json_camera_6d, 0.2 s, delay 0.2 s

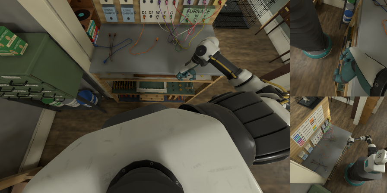R 268 -102 639, 33 67 67, -89 -3 46, 21, tips 17 22 106, 17 72 107, 6 43 74, -10 40 66, -21 39 60. Base. Head -17 69. Camera 1480, 0 -35 -94
{"arm": {"position": [0.268, -0.102, 0.639], "rotation": [-0.327, 0.740, -0.588, -0.887, -0.026, 0.461], "gripper": 0.021, "thumb": [0.017, 0.022, 0.106], "index": [0.017, 0.072, 0.107], "middle": [0.006, 0.043, 0.074], "ring": [-0.010, 0.040, 0.066], "little": [-0.021, 0.039, 0.060]}, "base": [0.000, 0.000, 0.000], "head": [-0.305, 1.198]}

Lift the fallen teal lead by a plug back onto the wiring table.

{"arm": {"position": [0.268, -0.102, 0.639], "rotation": [-0.326, 0.740, -0.588, -0.887, -0.025, 0.460], "gripper": 0.021, "thumb": [0.017, 0.022, 0.106], "index": [0.017, 0.073, 0.107], "middle": [0.006, 0.043, 0.073], "ring": [-0.010, 0.041, 0.066], "little": [-0.021, 0.039, 0.060]}, "base": [0.000, 0.000, -0.229], "head": [-0.307, 1.197]}
